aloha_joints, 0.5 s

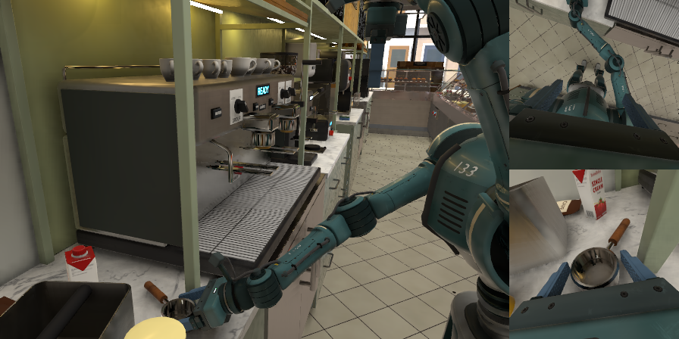R joints 61 -20 -86 37 -8 -50 -92, 647 165 27, 90 12 -41, 13 -99 -1, 92. L joints 153 9 -97 72 -30 111 -109, 288 3 521, 0 0 -100, 0 -100 0, 110. Torso joints 509. Camera 297 738 550, 28 -91 -29, -95 -30 1
[2.678, 0.158, -1.685, 1.249, -0.517, 1.942, -1.901, 1.00, 1.060, -0.355, -1.506, 0.648, -0.131, -0.876, -1.605, 0.84, 0.509]

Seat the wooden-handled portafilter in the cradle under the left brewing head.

[2.678, 0.159, -1.685, 1.249, -0.517, 1.942, -1.902, 1.00, 1.057, -0.357, -1.507, 0.640, -0.134, -0.870, -1.602, 0.59, 0.509]
